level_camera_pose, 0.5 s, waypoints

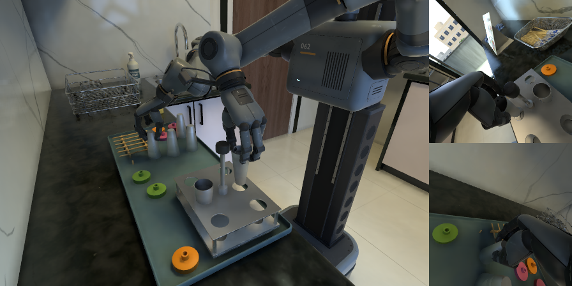R -207 346 687, -1 100 0, -98 -1 18, 19, tips 17 28 124, 25 63 124, 6 65 124, -14 43 56. L 52 272 457, 3 100 4, -49 -2 87, 33, tips 17 -20 123, 25 -69 124, 6 -70 125, -14 -43 56. Base. Camera 428, -1 48 88, 100 2 0
R448586422499600500402499518019t500500500i500500500m500500500r500500500 L513568364503600504451498587033t500500500i500500500m500500500r500500500 B500500500

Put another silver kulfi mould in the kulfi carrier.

R448586422499600500402499518005t501516495i499492497m500492497 L513576365503600504451498587018t501484497i500507498m500509497
